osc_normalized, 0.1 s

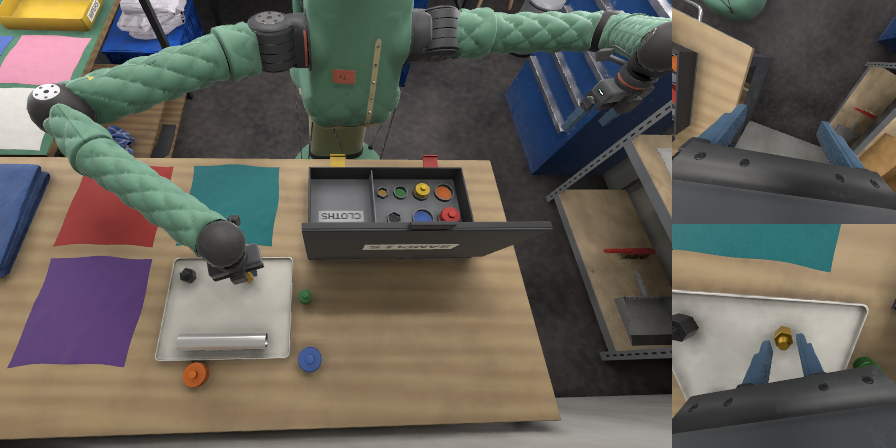R 696 -361 47, 0 0 -100, -19 98 0, 34. L 458 528 234, 0 0 -100, -9 100 0, 100. Base. Camera 938 -198 825, -41 9 -91, 13 99 4

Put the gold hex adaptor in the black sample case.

[0.000, 0.000, 0.000, 0.000, 0.000, 0.000, 0.38, 0.000, 0.000, 0.000, 0.000, 0.000, 0.000, -0.82, 0.000, 0.000, 0.000]
